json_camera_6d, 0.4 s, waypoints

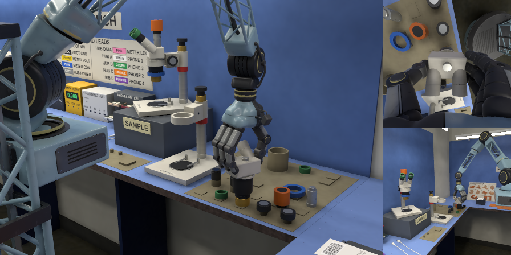R 146 93 1289, 0 96 26, -87 13 -47, 78, tips 0 -52 176, 30 48 178, 0 49 178, -30 51 178. Base. Camera 599, -2 -96 -29
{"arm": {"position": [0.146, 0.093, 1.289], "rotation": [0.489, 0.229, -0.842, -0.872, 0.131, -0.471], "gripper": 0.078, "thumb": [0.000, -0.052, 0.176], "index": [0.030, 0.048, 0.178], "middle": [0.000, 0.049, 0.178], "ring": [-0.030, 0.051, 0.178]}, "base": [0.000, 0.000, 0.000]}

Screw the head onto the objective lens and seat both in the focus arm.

{"arm": {"position": [0.145, 0.094, 1.289], "rotation": [0.026, 0.273, -0.962, -1.000, 0.009, -0.025], "gripper": 0.063, "thumb": [0.000, -0.023, 0.171], "index": [0.030, 0.033, 0.176], "middle": [0.000, 0.032, 0.176], "ring": [-0.030, 0.031, 0.176]}, "base": [0.000, 0.000, 0.000]}
